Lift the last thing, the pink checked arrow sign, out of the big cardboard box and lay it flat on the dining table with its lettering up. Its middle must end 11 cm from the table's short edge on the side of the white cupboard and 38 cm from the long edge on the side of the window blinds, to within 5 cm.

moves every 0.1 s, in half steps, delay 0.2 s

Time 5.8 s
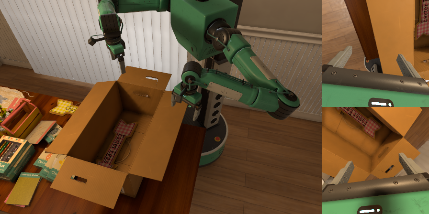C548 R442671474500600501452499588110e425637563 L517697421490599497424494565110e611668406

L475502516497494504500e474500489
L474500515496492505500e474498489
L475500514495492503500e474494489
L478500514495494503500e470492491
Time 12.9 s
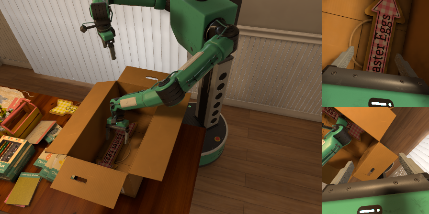C548 R428671501500600501452499588110e416635591 L429773434486587452404500529100e505669427

hold
hold
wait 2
R504498503 L501498497
R504496503 Le494498506
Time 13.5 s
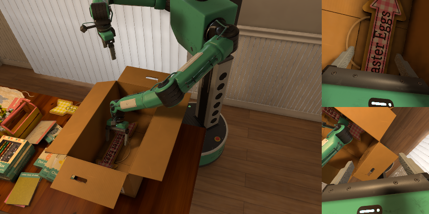C548 R428671501500600501452499588110e416635591 L428775434485587452404500529100e504672428

hold
hold
hold
hold
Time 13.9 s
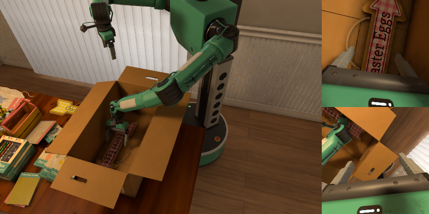C548 R428671501500600501452499588110e416635591 L428775433485587452404500529100e504671428

L501502502
L498506501500502500500
L498508501
L497508499500502500500
L496508500
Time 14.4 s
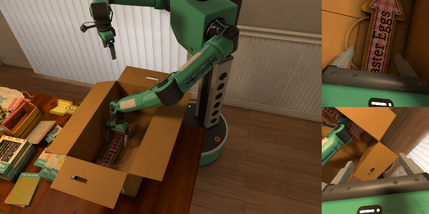C548 R428671501500600501452499588110e416635591 L427777434485587452405500530100e503671428

L496508500500502500500
L496508502
L498510501500502500500
L500510500
